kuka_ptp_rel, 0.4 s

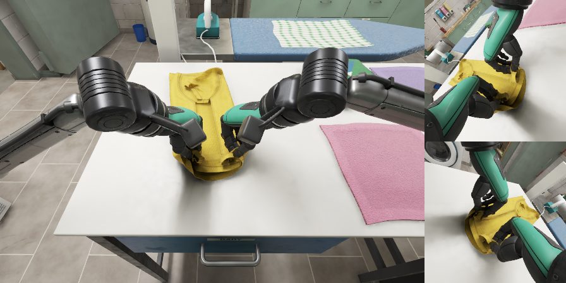R joints 76 53 -70 131 65 -72 36, 399 -52 943, -8 -1 -100, 75 66 -7, 0, tips 15 44 121, 16 59 125, 3 57 124, -13 54 121, -28 54 110. L joints 56 43 -51 135 51 -89 43, 392 49 944, -8 -1 -100, -86 51 6, 0, tips 17 -48 121, 23 -60 126, 4 -55 125, -13 -50 122, -28 -51 109. Torso joints 235. Base. Head 0 42. Camera 141 0 1282, 64 0 -76, 0 -100 0

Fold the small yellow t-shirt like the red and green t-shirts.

R: PTP_REL {A1 0.95, A2 0.03, A3 0.59, A4 3.24, A5 1.03, A6 -4.59, A7 5.06}
L: PTP_REL {A1 1.42, A2 -0.34, A3 0.91, A4 0.03, A5 5.56, A6 -1.96, A7 -3.59}
